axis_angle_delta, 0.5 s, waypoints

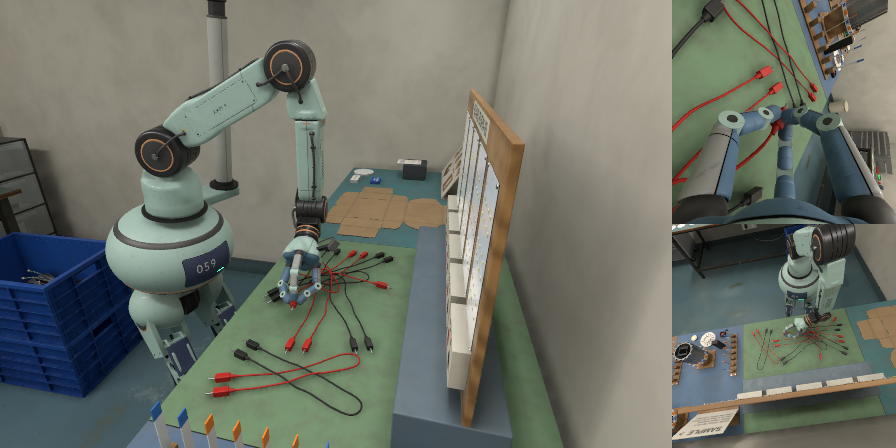R 382 -16 69, 39 -78 -50, -67 -61 43, 4, tips 0 -12 145, 4 2 143, -11 8 146. Base. Camera 860 -543 556, -52 75 -40, 82 57 -1

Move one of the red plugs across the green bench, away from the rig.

position: -1.1 -2.6 -3.7; rotation: -0.13 -0.02 -0.99 20.3; gripper: 0.0; thumb: 0.0 1.5 -0.8; index: -1.2 -0.7 -0.9; middle: 1.9 -1.5 -1.5
base: 0.0 0.0 0.0
